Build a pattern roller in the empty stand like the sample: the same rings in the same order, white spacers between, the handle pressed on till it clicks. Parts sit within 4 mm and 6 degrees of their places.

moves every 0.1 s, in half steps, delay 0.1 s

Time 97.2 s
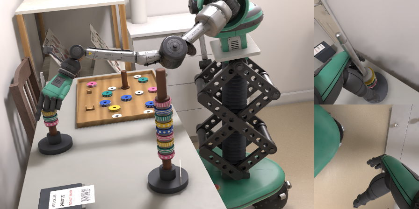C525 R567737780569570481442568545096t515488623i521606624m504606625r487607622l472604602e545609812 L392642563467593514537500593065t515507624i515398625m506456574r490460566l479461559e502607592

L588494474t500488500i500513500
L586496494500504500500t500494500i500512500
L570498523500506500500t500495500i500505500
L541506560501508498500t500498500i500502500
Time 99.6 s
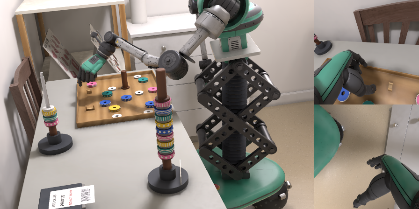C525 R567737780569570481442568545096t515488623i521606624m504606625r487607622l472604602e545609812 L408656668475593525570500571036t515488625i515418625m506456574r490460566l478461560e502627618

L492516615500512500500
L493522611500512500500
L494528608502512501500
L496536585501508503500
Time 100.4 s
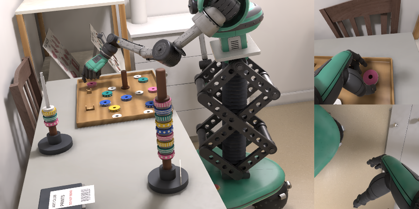C525 R567737780569570481442568545096t515488623i521606624m504606625r487607622l472604602e545609812 L406667704478593528578500562036t515488625i515418625m506456574r490460566l478461560e497623646

hold
hold
L499516497t500496500i500504500
L497532497t500495500i500505500e500500500
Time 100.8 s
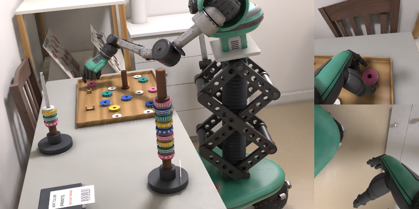C525 R567737780569570481442568545096t515488623i521606624m504606625r487607622l472604602e545609812 L406668705478593528578500562036t515488625i515418625m506456574r490460566l478461560e497623645

L499534497i500505500e496496499
L498520499499500502500t500496500i500505500e495494496
Lt500496500i500505500
L501506498t500496500i500505500
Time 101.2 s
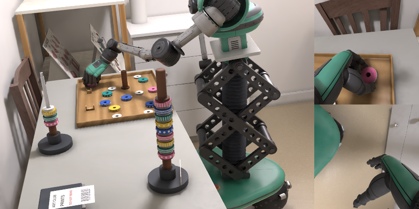C525 R567737780569570481442568545096t515488623i521606624m504606625r487607622l472604602e545609812 L405673704477593528578500562028t515483625i515424625m506456574r490460566l478461560e496622645

Lt499500500i500501500
L499502497t500496499i501504499m500500499r500500499l501500499
L501482492t500493499i501507499m500500497r500500497l501500497
L502458482498498499500t500492499
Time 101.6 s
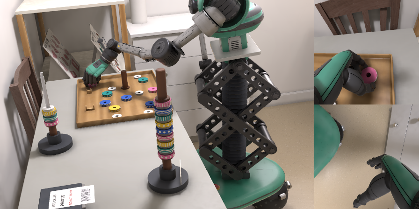C525 R567737780569570481442568545096t515488623i521606624m504606625r487607622l472604602e545609812 L405673704478593528578500562026t516483624i515426625m506456574r490460566l479461559e496622645

L502438454500496500500t500492499m500500497r500500497
L505434428500492500500i500507499m500500497r500500497l501500497
L506438403500490500500m500500497r500500497e503502421
L507444395500488500500m500500497r500500497e506498418
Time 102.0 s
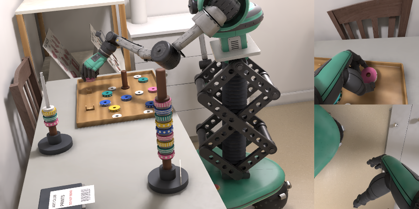C525 R567737780569570481442568545096t515488623i521606624m504606625r487607622l472604602e545609812 L406661694476593527576500565025t515482624i515427625m506456570r490460562l479461556e496623637

L506446391500488500500m500500497r500500497l500499498e510496419
L506446392500488500500e512496426
L506446391500488500500m500500497r500499498e513492428
L508448391500488500500e514488431
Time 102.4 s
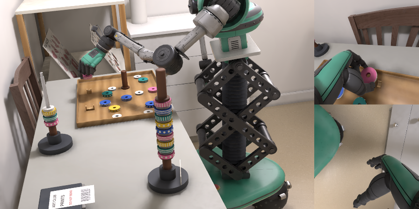C525 R567737780569570481442568545096t515488623i521606624m504606625r487607622l472604602e545609812 L407650672474593525570500571025t515482624i515427625m506456566r491460559l479460553e497622620

L508446391498488499500m500499498l500499499
L506446392499488497500r499499499
L506446392501488498500
L506446392500488500500
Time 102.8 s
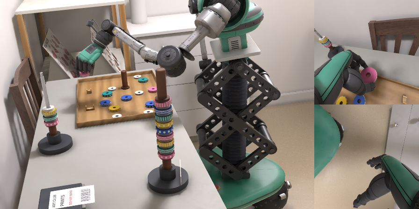C525 R567737780569570481442568545096t515488623i521606624m504606625r487607622l472604602e545609812 L408639650472593523564500577026t515482624i515427625m506455564r490459558l479459552e501620607

L507446393500488500500e519474443
L508446393500488500500
L506446392500488500500
L506448392500488500500
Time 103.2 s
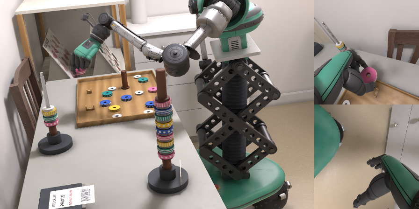C525 R567737780569570481442568545096t515488623i521606624m504606625r487607622l472604602e545609812 L409629628470593521557500582026t515482624i515427625m506455564r490459558l479459552e505615596

L508446393498488499500
L507446393498488499500
L506446392500488500500e516464463
L505446394500488500500e516464465
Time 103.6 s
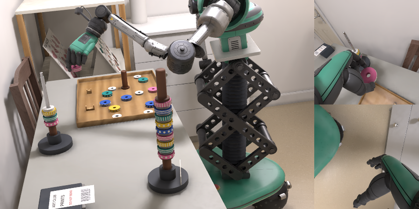C525 R567737780569570481442568545096t515488623i521606624m504606625r487607622l472604602e545609812 L410618606469593518550500586026t515482624i515427625m506455564r490459558l479459552e508610587

L507446393500488500500e514466469
L507448395500488500500e510468476
L504448392500488500500
L497448394499488502500
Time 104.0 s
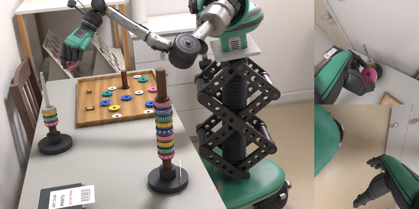C525 R567737780569570481442568545096t515488623i521606624m504606625r487607622l472604602e545609812 L411607584468593516543500590026t515482624i515427625m506455564r490459558l479459552e511603581

L479460396498490499500
L458470404498492499500
L450486429
L452496453499496502500
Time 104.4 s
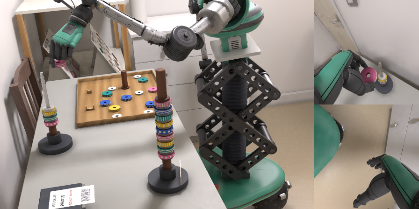C525 R567737780569570481442568545096t515488623i521606624m504606625r487607622l472604602e545609812 L405600564467593514538499593026t515482624i515427625m506455564r490459558l479459552e508596581

L469500477
hold
hold
hold
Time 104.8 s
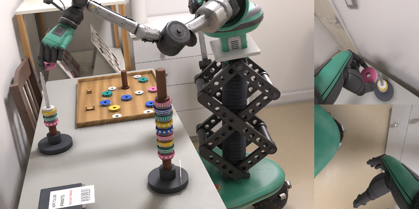C525 R567737780569570481442568545096t515488623i521606624m504606625r487607622l472604602e545609812 L400600559467593513536500593026t515482624i515427625m506455564r490459558l479459552e503592585

hold
L480504508
L462506513
L456508517
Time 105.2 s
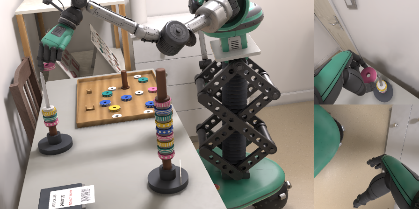C525 R567737780569570481442568545096t515488623i521606624m504606625r487607622l472604602e545609812 L398600560466593513536500593026t515482624i515427625m506455564r490459558l479459552e502592586

L466510514
L483516507
L496522501
L501528498
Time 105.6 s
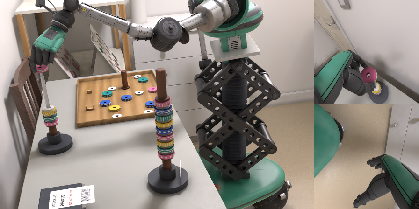C525 R567737780569570481442568545096t515488623i521606624m504606625r487607622l472604602e545609812 L392603562467593513536500593026t515482624i515427625m506455564r490459558l479459552e497590591

L500536500
L500550500
L500564500
L500578500
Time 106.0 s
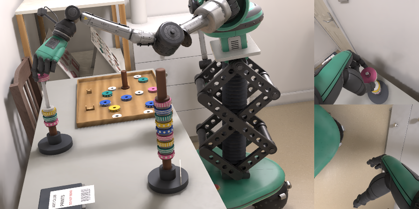C525 R567737780569570481442568545096t515488623i521606624m504606625r487607622l472604602e545609812 L392612562466593513536500593026t515482624i515427625m506455564r490459558l479459552e498594590

L500584500
L500586500
L498580499
L500564500
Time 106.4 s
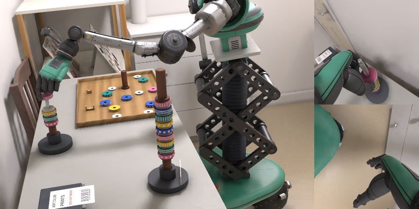C525 R567737780569570481442568545096t515488623i521606624m504606625r487607622l472604602e545609812 L392629562466593513536500593026t515482624i515427625m506455564r490459558l479459552e501601590

L500544500
L500522500
hold
hold
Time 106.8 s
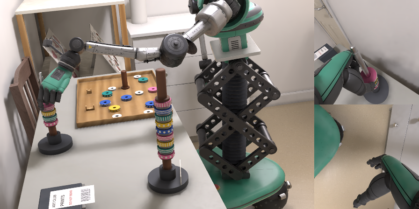C525 R567737780568570481442568545096t515488623i521606624m504606625r487607622l472604602e545609812 L392636562466593513536500593026t515482624i515427625m506455564r490459558l479459552e502604591

hold
Lt499493499i501507499r500499499
Lt499497500i501502500m500500501
Lt499508502i500489502m500501503r500500501
Lt500517501i500479501m500501507r500500503l500500502
L500502500t500527499i500470498m500502508r500501504l501502503
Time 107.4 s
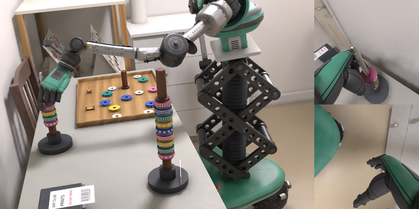C525 R567737780569570481442568545096t515488623i521606624m504606625r487607622l472604602e545609812 L392636562466593513536500593028t515483625i515425626m506456565r490458557l479459552e502605591

Lt501523498m500500507r500501507l500501505
Lt500515497l500501503
Lr500501505
Lr500500502l500500502
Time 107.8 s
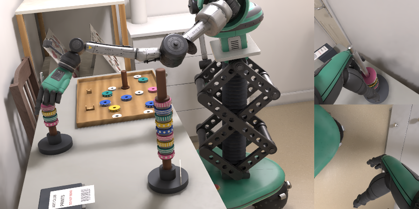C525 R567737780569570481442568545096t515488623i521606624m504606625r487607622l472604602e545609812 L392637562466593513536500593069t515510624i515395624m506457574r490460564l478461557e502605591

L505498497t500495501i500503501l501500503
L524496491t500489501i500508501
L548494482500502500500t500486501i500511502
L571492483500504500500t500487496i500512499e574514442
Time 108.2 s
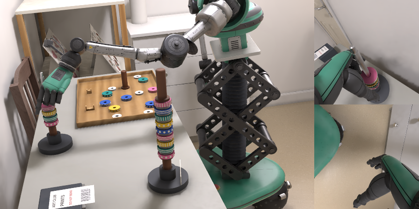C525 R567737780569570481442568545096t515488623i521606624m504606625r487607622l472604602e545609812 L394636562466593513536500593065t515507624i515398625m506456574r490460566l479461559e504605589

L583490498500506500500t500488490i500512492
L575494535500512500500t501487483i500511488
L557500569501520498500i501511484
L542506596501524498500t499498500i500504497r500500499l500500499
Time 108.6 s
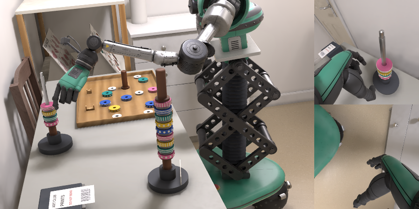C525 R567737780569570481442568545096t515488623i521606624m504606625r487607622l472604602e545609812 L409635562466593514540501592038t516489615i515416619m506456574r490460566l479461560e519608578

L534506608501526498500t499500499i499500498r500500499l500501500
L533508612501526498500i500499500r500501500
L533508612503526499500t500496496i500504497m500500499r500500499l500500499e521504492
L535508612503526499500t500500498i500501497m500500501r500500501l500499500e516504495
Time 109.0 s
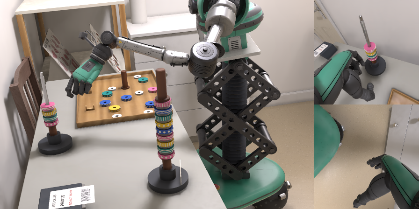C525 R567737780569570481442568545096t515488623i521606624m504606625r487607622l472604602e545609812 L417636582470593519555501584033t515486610i515420612m506456574r490460566l479461560e527610575

L532506614500526500500t500500499i500501499m500501500r500499500e511506499
L532508614500526500500t500498500i500502499m500500498r500500498l500500499
L532506614503526499500t500500499i500499500m499500500r499500500l501500500
L533508612503528499500t500497499i500502499m500500499r500500499l501500499
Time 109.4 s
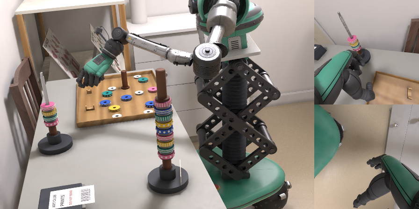C525 R567737780568570481442568545096t515488623i521606624m504606625r487607622l472604602e545608812 L424637605473593524569501573030t515484608i516422610m506457574r490460566l478461559e530611575

L532506609500526500500i500502499m500500497r500500497l501500497
L534508610500526500500t500497500l500500497
L533506612501526498500t501497499i501503497m500500497
L533508612501526498500t501503500i500498499m500500504r500500502l500500502
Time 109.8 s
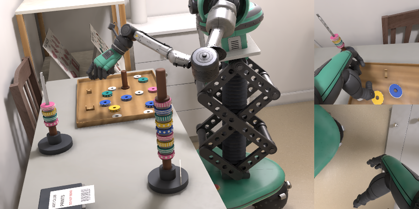C525 R567737780569570481442568545096t515488623i521606624m504606625r487607622l472604602e545609812 L431639628478593529581500559026t515482607i516424609m506456571r490460563l479461556e528616578

L533508612500526500500i500497499r500499503e476524530
L532506609500526500500r500499503e474522534
L532506609503526499500t500501500r500500502l500500502e471524539
L533506612503526499500e471528545
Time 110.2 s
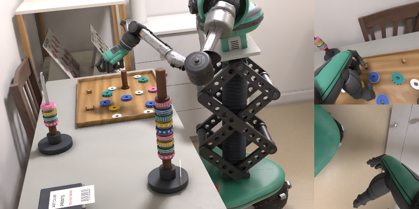C525 R567737780569570481442568545096t515488623i521606624m504606625r487607622l472604602e545609812 L438640650484594532590500543030t516484607i516422607m506457574r490459565l479461558e523621585

L533510612500524500500e469528549
L531506611500524500500
L533506612500526500500
L534506610500526500500
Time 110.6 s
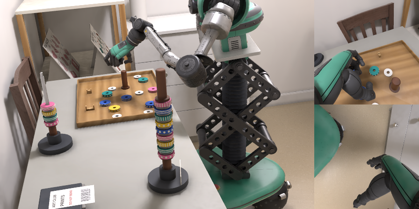C525 R567737780569570481442568545096t515488623i521606624m504606625r487607622l472604602e545609812 L445642673490593534596500527030t516484607i516422607m506456574r490460566l478461560e517626595

L534506610502526501500
L533508612503526499500
L531508611500524500500e470510566
L532514609500524500500e473506565
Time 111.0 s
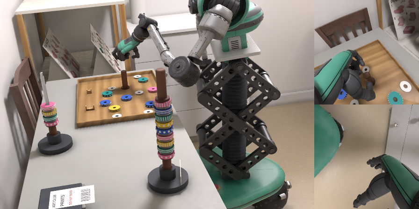C525 R567737780569570481442568545096t515488623i521606624m504606625r487607622l472604602e545609812 L452643696497593536600500509030t516484607i516422607m506456574r490460566l478461560e511631608

L531526605500524500500e482508561
L528550589503520499500e498516550
L520572568502516501500e510518535
L512594540500510500500e523522514
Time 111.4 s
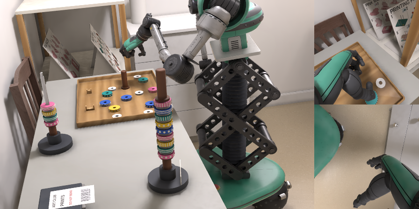C525 R567737780569570481442568545096t515488623i521606624m504606625r487607622l472604602e545609812 L459649717503593536600500493030t516484607i516422607m506456574r490460566l478461560e507633621

L506604519e529522501
L503592505e527518496
L501568498502500501500
L499536497
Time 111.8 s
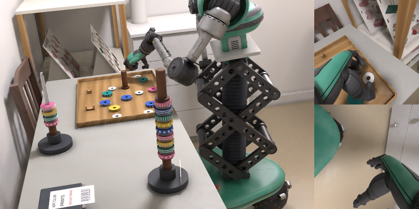C525 R567737780569570481442568545096t515488623i521606624m504606625r487607622l472604602e545609812 L461668723505594535599499488030t516484607i516422607m506456574r490460566l478461560e512637623

hold
hold
hold
L497518497500498500500t500493499i500505500
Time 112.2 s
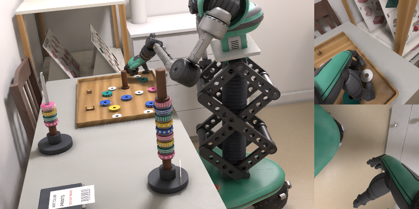C525 R567737780569570481442568545096t515488623i521606624m504606625r487607622l472604602e545609812 L460672723505593536599500488030t516484607i516422607m506456574r490460566l478461560e513637622

L495534496
L495536496
L498520499t501498500i501505500
L500510500i501505500
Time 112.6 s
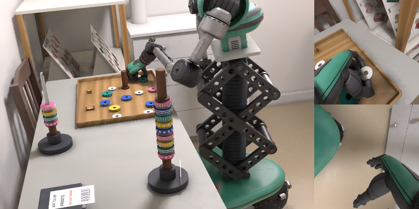C525 R567737780569570481442568545096t515488623i521606624m504606625r487607622l472604602e545609812 L460677722504593536599500489021t516478606i516427607m506456574r490460566l478461560e515638622

hold
L500508500t499502501i500501500
Lt499499500i500502499m500500497r500500498l501500498
Lt499498500r500500497
Lt499497500i500504499m500500497l501500497
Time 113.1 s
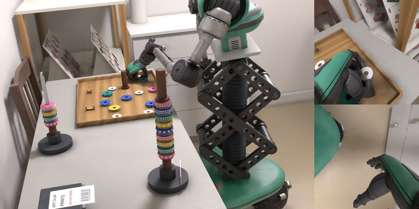C525 R567737780569570481442568545096t515488623i521606624m504606625r487607622l472604602e545609812 L460678722504593536599500489020t517478605i517430607m506456573r490460565l479461559e515638622

Lt500496500m500500497r500500497
L498504499i501505499m500500497r500500497l501500498
L499484497m500500497l500500498
L499456496499498502500m500500497r500500497l500500498
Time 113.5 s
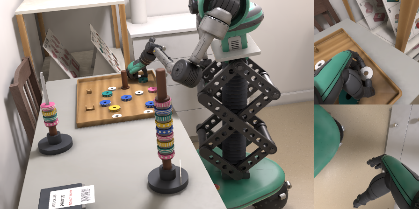C525 R567737780569570481442568545096t515488623i521606624m504606625r487607622l472604602e545609812 L460677722505593536599499489019t517477606i517430607m506456569r490460561l479461556e515638622

L495420488499496502500i500504499m500500497l500500498e480484491
L492400479500494500500t499499500i500502500m500500497r500499498l500499498e473478487
L487394462500490500500m500499499e475476481
L482400446500488500500t499499499i500503499r499498500l500499500e480478477
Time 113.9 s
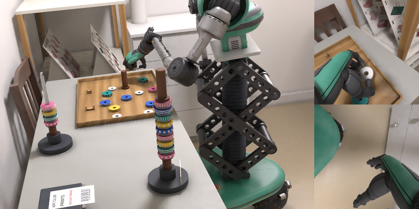C525 R567737780569570481442568545096t515488623i521606624m504606625r487607622l472604602e545609812 L458662719503593536600500492019t517477607i517430608m506456566r490460559l479460553e511636621

L477410429500484500500t500498499m500500501e485478468
L472424417500480500500i501504499r500499500e490478461
L468440405500476500500t500497499i501505499m500500499r500499499l500500499
L466452398498474499500m500499498r500499498l500499498
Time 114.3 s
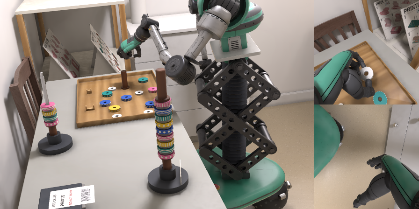C525 R567737780569570481442568545096t515488623i521606624m504606625r487607622l472604602e545609812 L453644704498593536600501504019t517477606i517430608m506456566r490458559l478459554e509632614

L465462396498474499500
L463464395500474500500m500500498r500499498
L463466393500474500500m500500498l500500499e513476447
L463468393500472500500t500498499i500503499m500500499e512474449
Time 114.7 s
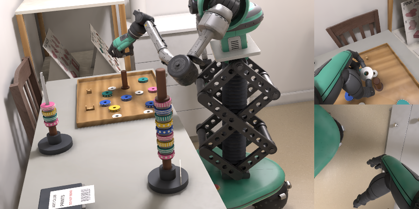C525 R567737780569570481442568545096t515488623i521606624m504606625r487607622l472604602e545609812 L445637683492593535597500523019t517477607i517430608m506455564r490457557l478458552e511628604

L463468395500472500500t500499499i500502499m500500502r500501501l501501501
L465468396500474500500m500501503r500501502l501501502
L465466396498474499500m500501503r500501503l501501503
L465466394498474499500m500501502
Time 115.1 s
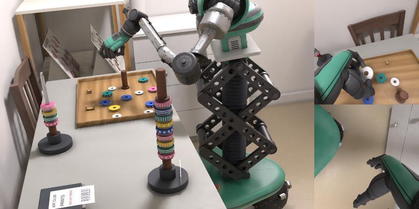C525 R567737780569570481442568545096t515488623i521606624m504606625r487607622l472604602e545609812 L438630662485593533592500540019t517477606i517430608m506456565r490458558l479459553e513623594

L463466395500472500500
L463468395500472500500e508472469
L463468395500474500500e505470470
L465466396500474500500e504472474
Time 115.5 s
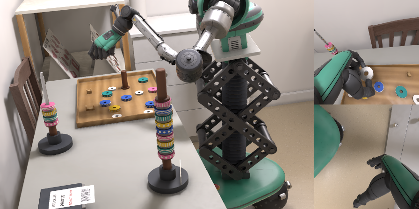C525 R567737780569570481442568545096t515488623i521606624m504606625r487607622l472604602e545609812 L430624640480593530582500557019t517477606i517430608m506456567r490458560l479460554e515619588

L465468396500474500500
L465466396498472499500
L463468393498472499500
L463466395499472502500
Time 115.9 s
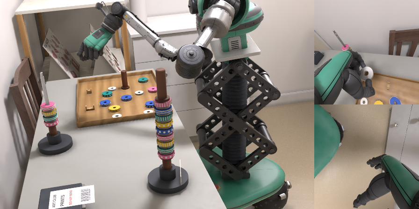C525 R567737780569570481442568545096t515488623i521606624m504606625r487607622l472604602e545609812 L422617619475593525570499571019t517477606i517430608m506456567r490458560l479460554e516613584

L463468395499474502500
L465466396499474502500t500498499i501503499
L465466396500472500500i501504499e480468496
L463466395500472500500t500497499m500499499r500500499l500500499
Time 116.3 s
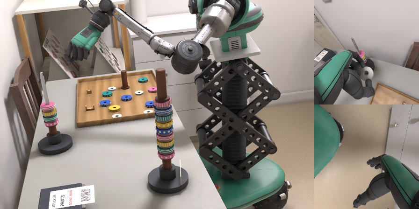C525 R567737780569570481442568545096t515488623i521606624m504606625r487607622l472604602e545609812 L414611597470593521556499583019t517477606i517430608m506456567r490458560l479460554e513609583

L463470395498474499500i500505498m500499498r500500498l500499498
L462474397497478501500r500499497
L463480395499482502500t500496499i501506498m500499497l500499498
L464488398499486502500
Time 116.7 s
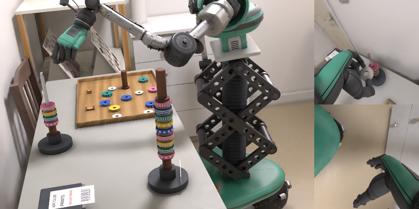C525 R567737780569570481442568545096t515488623i521606624m504606625r487607622l472604602e545609812 L406605576468593515541499591019t517477606i517430608m506455565r490458557l478459552e508602583

L470496417
L477500440497496501500
L487500468
L495500490
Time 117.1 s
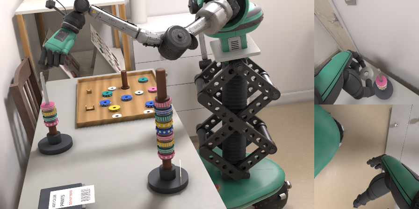C525 R567737780569570481442568545096t515488623i521606624m504606625r487607622l472604602e545609812 L401604560467593514536499593020t517477607i517430608m506455563r490457557l478459551e503596585

Li500505499
Lt499498499i500503499m500501501
Lm500501503r500501502l501501502
L489500503
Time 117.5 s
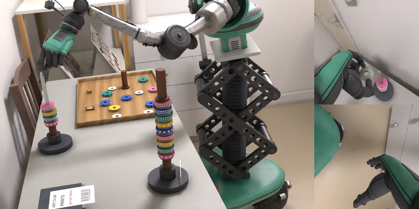C525 R567737780569570481442568545096t515488623i521606624m504606625r487607622l472604602e545609812 L400604560466593513536500593019t517477607i517430608m506455564r490457557l478459551e503596585

L469502511m500500503r500501503l501501502
L456504517
L459508516
L474514510
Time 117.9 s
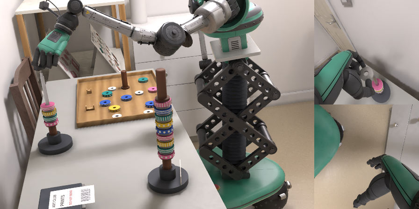C525 R567737780569570481442568545096t515488623i521606624m504606625r487607622l472604602e545609812 L394605562467593513536500593019t517477607i517430608m506456567r490458560l479460554e499594589

L488518505
L498526499
L501532498
L500540500
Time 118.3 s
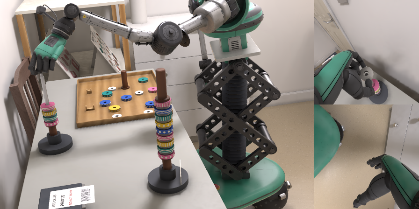C525 R567737780569570481442568545096t515488623i521606624m504606625r487607622l472604602e545609812 L392609563467593513536500593019t517477607i517430608m506456567r490458560l479460554e497594592

L500552500
L500564500e515524494
L501576498
L500578500
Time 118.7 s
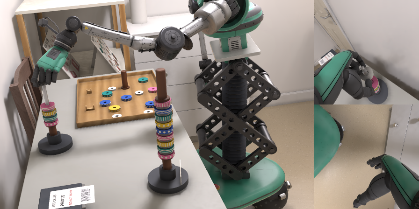C525 R567737780569570481442568545096t515488623i521606624m504606625r487607622l472604602e545609812 L392620563466593513536500593019t517477607i517430608m506456567r490458560l479460554e499598591

L500578500
L500564500
L500548500
L500526500
